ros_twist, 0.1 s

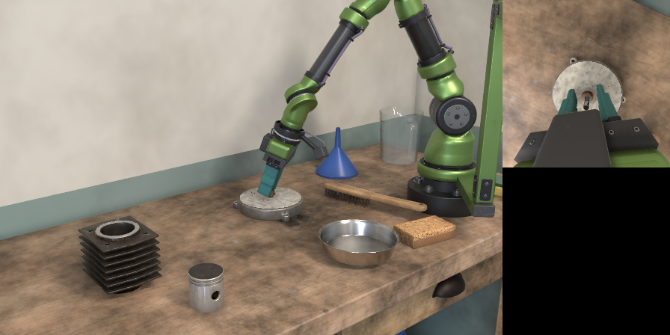R 403 67 53, 34 -6 -94, -18 -98 0, 39. Camera 250 1325 509, 14 -94 -31, -99 -14 -2

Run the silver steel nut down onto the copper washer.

twist: {linear: {x: 0.000, y: 0.000, z: 0.000}, angular: {x: 0.00, y: 0.00, z: 0.00}}
gripper: {position: 0.041}
